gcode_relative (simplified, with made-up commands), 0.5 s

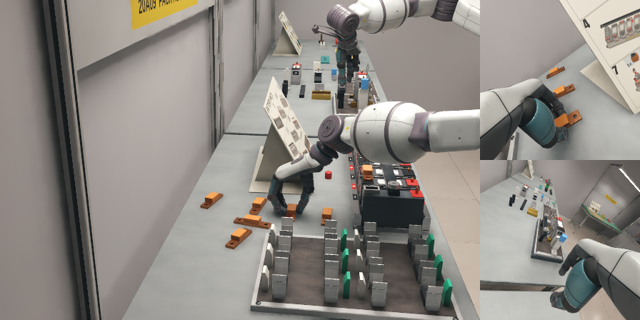R 719 -430 227, 0 0 -100, -42 -91 0, 25, tips 21 26 153, 22 89 154, 8 54 93. L 879 207 5, 0 1 -100, -100 4 0, 20, tips 22 -37 153, 33 -77 154, 9 -77 154. Base. Camera 830 1589 660, 13 -93 -35, -99 -14 0

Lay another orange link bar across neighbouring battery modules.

T1 G91 G1 X0.0 Y0.0 Z0.0 A0.0 B0.0 C0.0 S24.7
T2 G91 G1 X-17.1 Y-17.6 Z42.1 A0.0 B0.0 C0.0 S5.3
